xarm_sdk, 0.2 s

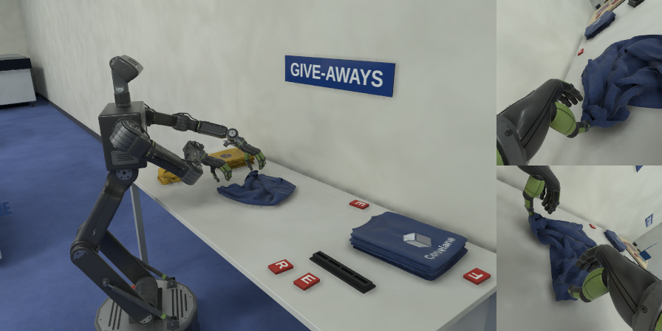R 446 116 74, 25 -9 -96, 90 -33 27, 43, tips 15 18 125, 21 76 125, 4 76 126, -12 77 121, -28 78 109. L 639 229 73, 19 -19 -96, -71 65 -27, 44, tips 15 -18 124, 21 -76 125, 4 -76 125, -13 -77 122, -28 -79 109. Base. Camera 237 -1801 828, 16 93 -34, 98 -19 -3
right.set_servo_cartesian([446.2, 116.4, 73.9, 164.6, 0.0, 69.7])
right.set_gripper_position(381)
right.move_thumb(15.3, 17.9, 124.5)
right.move_index(21.4, 75.7, 125.3)
right.move_middle(4.3, 76.2, 125.6)
right.move_ring(-12.5, 76.7, 121.4)
right.move_little(-27.9, 78.3, 109.4)
left.set_servo_cartesian([639.2, 229.0, 73.1, -164.1, -0.8, -132.4])
left.set_gripper_position(386)
left.move_thumb(15.1, -17.6, 124.0)
left.move_index(21.5, -76.1, 125.2)
left.move_middle(4.2, -76.1, 125.2)
left.move_ring(-12.5, -76.9, 121.7)
left.move_little(-27.8, -78.5, 109.2)
base.move(0.0, 0.0, 0.0)

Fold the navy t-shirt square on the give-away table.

right.set_servo_cartesian([446.7, 115.7, 93.5, 167.1, -0.3, 71.7])
right.set_gripper_position(440)
right.move_thumb(15.2, 14.5, 124.5)
right.move_index(21.4, 79.7, 125.3)
right.move_middle(4.3, 78.8, 125.6)
right.move_ring(-12.5, 79.3, 121.4)
right.move_little(-27.9, 81.9, 108.7)
left.set_servo_cartesian([634.3, 233.6, 93.2, -166.8, -0.8, -129.9])
left.set_gripper_position(445)
left.move_thumb(15.3, -13.9, 123.9)
left.move_index(21.4, -79.5, 125.0)
left.move_middle(4.2, -79.0, 125.2)
left.move_ring(-12.5, -79.4, 121.8)
left.move_little(-27.8, -81.4, 109.2)
base.move(-0.1, 0.2, 0.0)
